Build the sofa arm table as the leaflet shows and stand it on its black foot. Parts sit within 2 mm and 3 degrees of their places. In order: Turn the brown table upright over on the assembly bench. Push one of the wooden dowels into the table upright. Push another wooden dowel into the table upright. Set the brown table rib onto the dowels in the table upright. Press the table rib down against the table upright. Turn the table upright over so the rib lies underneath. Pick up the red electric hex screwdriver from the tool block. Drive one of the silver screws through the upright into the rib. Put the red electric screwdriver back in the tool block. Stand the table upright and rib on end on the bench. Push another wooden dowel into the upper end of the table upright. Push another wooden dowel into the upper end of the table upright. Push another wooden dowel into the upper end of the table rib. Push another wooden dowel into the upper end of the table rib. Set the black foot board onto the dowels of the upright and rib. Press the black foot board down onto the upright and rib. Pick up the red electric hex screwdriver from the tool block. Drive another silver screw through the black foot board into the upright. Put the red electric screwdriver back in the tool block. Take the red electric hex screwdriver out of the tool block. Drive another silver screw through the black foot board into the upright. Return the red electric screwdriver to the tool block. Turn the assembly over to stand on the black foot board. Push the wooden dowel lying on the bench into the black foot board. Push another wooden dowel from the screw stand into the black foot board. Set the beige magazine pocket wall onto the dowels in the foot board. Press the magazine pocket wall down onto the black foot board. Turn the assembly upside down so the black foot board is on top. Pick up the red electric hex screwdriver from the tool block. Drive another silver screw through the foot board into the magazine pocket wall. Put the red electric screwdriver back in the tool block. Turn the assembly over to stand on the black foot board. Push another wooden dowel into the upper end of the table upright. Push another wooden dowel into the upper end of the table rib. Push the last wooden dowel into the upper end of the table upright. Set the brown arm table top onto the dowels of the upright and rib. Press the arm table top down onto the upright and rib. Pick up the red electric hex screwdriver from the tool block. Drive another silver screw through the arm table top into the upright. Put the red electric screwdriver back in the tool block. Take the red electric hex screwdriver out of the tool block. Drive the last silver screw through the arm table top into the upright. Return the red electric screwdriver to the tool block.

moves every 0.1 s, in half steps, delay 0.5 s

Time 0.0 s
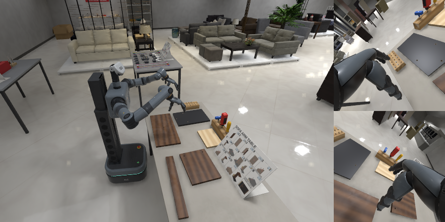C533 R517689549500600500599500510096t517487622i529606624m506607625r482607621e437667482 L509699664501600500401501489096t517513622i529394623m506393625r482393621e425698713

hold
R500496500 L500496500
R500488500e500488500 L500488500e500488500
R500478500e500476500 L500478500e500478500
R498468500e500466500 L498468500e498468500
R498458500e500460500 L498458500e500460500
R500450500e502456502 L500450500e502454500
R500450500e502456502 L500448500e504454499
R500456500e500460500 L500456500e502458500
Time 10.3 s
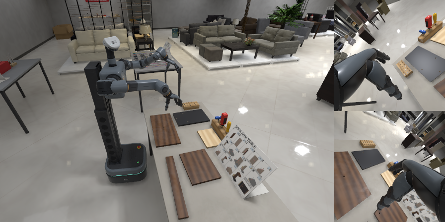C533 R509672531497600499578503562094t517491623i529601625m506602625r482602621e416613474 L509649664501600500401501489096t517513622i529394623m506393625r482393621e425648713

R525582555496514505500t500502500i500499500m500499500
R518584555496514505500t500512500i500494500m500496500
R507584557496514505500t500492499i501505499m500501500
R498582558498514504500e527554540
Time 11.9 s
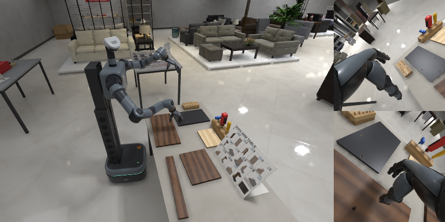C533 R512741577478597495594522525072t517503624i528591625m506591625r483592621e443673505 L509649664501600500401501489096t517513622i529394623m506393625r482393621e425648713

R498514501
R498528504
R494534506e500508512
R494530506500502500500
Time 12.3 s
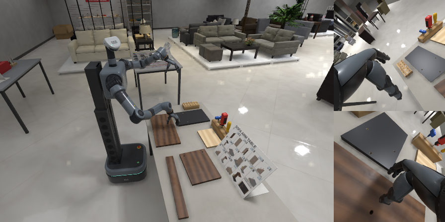C533 R508749583476597495595524520072t517503624i528591625m506591625r483592621e443677508 L509649664501600500401501489096t517513622i529394623m506393625r482393621e425648713

R489518502
R485506498
R477500493
R468500494
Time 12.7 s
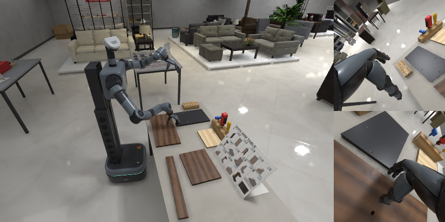C533 R507752583476597495595524520072t517503624i528591625m506591625r483592621e442678509 L509649664501600500401501489096t517513622i529394623m506393625r482393621e425648713

R454502491
R443502488i500496501
R436502488m500496500r500497500
R435502487i499495501m500495500
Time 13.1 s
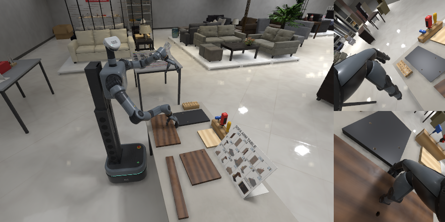C533 R505756583476597495595524519072t517503624i528591625m506591625r483592621e441679510 L509649664501600500401501489096t517513622i529394623m506393625r482393621e425648713

R435504487i499494500m500494500r500496500e471496473
R438504487
R444502490m500494500r500496500
R450502491i500495501
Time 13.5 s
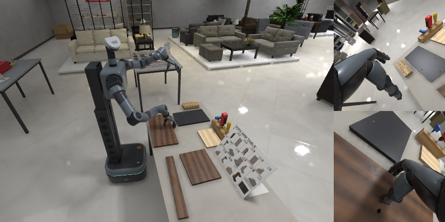C533 R497756582477597496595523519075t517503624i528594624m506595624r483594621e436680505 L509649664501600500401501489096t517513622i529394623m506393625r482393621e425648713

R461502491498500501500
R474502493r500497501
R493500497
R508500502i500498500
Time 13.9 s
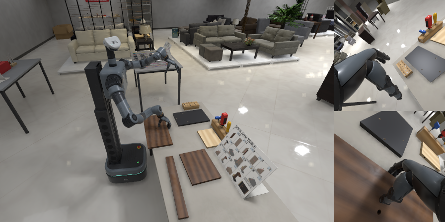C533 R485756579477597496595523519073t517502624i528592624m506593625r483592621e430679500 L509649664501600500401501489096t517513622i529394623m506393625r482393621e425648713

R509500504i500499500r500499500
Ri500502499m500502500r500502500
Ri500503499m500503500
Ri500503500m500503500
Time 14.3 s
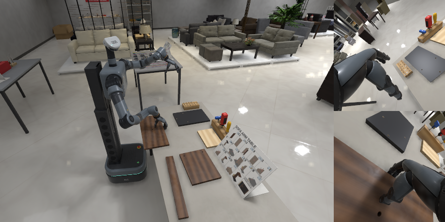C533 R477756578477597495595523519071t517502624i527589625m506590625r484590621e425679497 L509649664501600500401501489096t517513622i529394623m506393625r482393621e425648713

R500496500i500502500
R503480501m500501500
R503464501
R503456501
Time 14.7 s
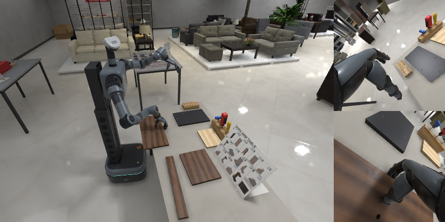C533 R479756578476597495595524519070t517502624i527588625m506589625r484590621e426680497 L509649664501600500401501489096t517513622i529394623m506393625r482393621e425648713

R503458501
R503474501e510488494
hold
hold
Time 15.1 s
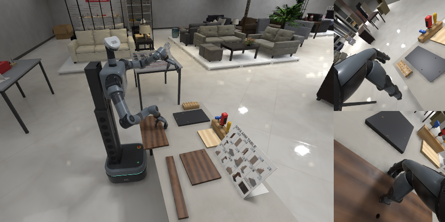C533 R479753578477597495595524519072t517502624i528591625m506591625r483591622e427679496 L509649664501600500401501489096t517513622i529394623m506393625r482393621e425648713

hold
B499500499
B494500492
B483500479
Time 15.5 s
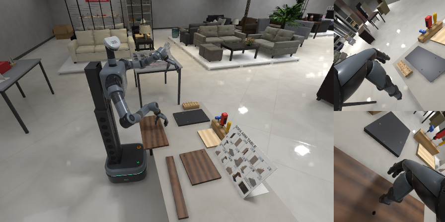C533 R479746578477597495595524519072t517503624i528591625m506591625r483591622e428677495 L509649664501600500401501489096t517513622i529394623m506393625r482393621e425648713

R496498498 B471501463
R491496494 L488494493 B461502450
L490492493 B453503440
B446503434
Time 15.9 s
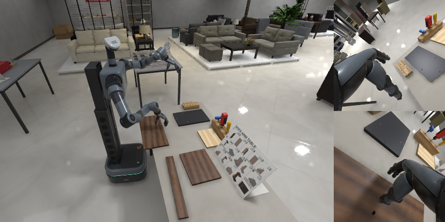C533 R479747578476597495595524519072t517503624i528591625m506591625r483591622e427676495 L509649664501600500401501489096t517513622i529394623m506393625r482393621e425648713

L498500501 B442504430
L497500503 B442504429
B443504431
B447503437
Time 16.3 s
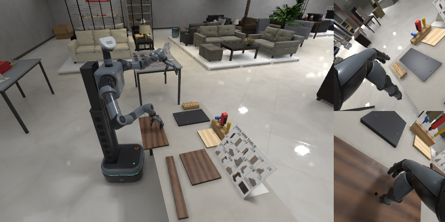C533 R462747564476597498597524507072t517503624i528591625m506591625r483591622e395676487 L502649646501600500400501502096t517513622i529394623m506393625r482393621e425648704

B454503445
B464502456
L508504502 B474501470
L510504503 B485501485
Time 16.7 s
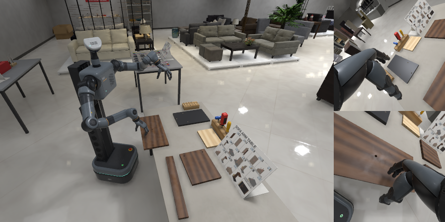C533 R432746548476597503596524489072t517503624i528591625m506591625r483591622e358676485 L487649620501600500402501520096t517513622i529394623m506393625r482393621e423648693

R506502501 L507504504
R506502501
hold
hold
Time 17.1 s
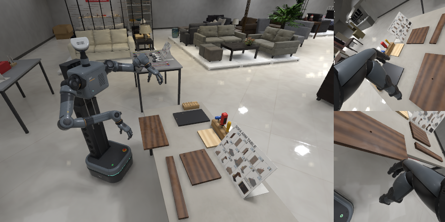C533 R400746537478597507593524471072t517503624i528591625m506591625r483591622e313676490 L467648598501600500408501539096t517513622i529394623m506393625r482393621e418648681

hold
hold
hold
hold
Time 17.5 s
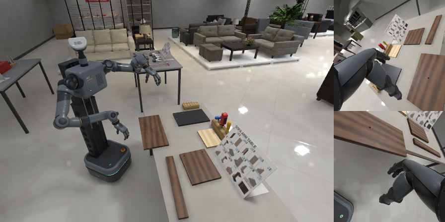C533 R398747537477597507592524470072t517503624i528591625m506591625r483591622e312676490 L466649598501600499408501540096t517513622i529394623m506393625r482393621e417648682

hold
hold
hold
R500506500e500508500 L500506500e500508500
